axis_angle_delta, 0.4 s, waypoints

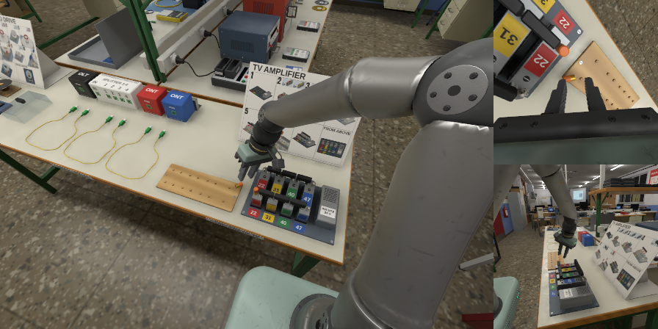R 359 300 105, -24 24 -94, -72 61 34, 27. Camera 2 174 677, 56 19 -81, 33 -94 0

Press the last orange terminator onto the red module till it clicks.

position: 0.7 1.0 -1.4; rotation: 0.35 -0.17 0.92 35.3
